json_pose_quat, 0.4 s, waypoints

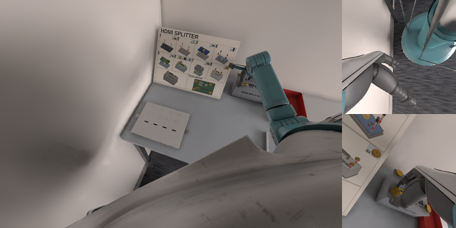R 420 -602 950, 0 0 -100, 51 -86 0, 21, tips 15 22 125, 15 73 126, 7 44 74. L -22 257 644, -71 0 -70, -70 3 71, 96, tips 15 12 123, 21 -106 124, 4 -106 125. Base. Head -26 57. Camera 94 -30 1479, 49 -23 -84, -43 -90 0
{"right": {"position": [0.420, -0.602, 0.950], "rotation": [0.002, 0.965, 0.264, -0.002], "gripper": 0.021, "thumb": [0.015, 0.022, 0.125], "index": [0.015, 0.073, 0.126], "middle": [0.007, 0.044, 0.074]}, "left": {"position": [-0.022, 0.257, 0.644], "rotation": [0.277, 0.644, -0.661, -0.268], "gripper": 0.096, "thumb": [0.015, 0.012, 0.123], "index": [0.021, -0.106, 0.124], "middle": [0.004, -0.106, 0.125]}, "base": [0.000, 0.000, 0.000], "head": [-0.445, 1.001]}

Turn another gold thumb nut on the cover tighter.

{"right": {"position": [0.421, -0.602, 0.950], "rotation": [0.001, 0.965, 0.264, 0.003], "gripper": 0.011, "thumb": [0.015, 0.028, 0.125], "index": [0.015, 0.064, 0.126], "middle": [0.006, 0.043, 0.074]}, "head": [-0.443, 1.001]}
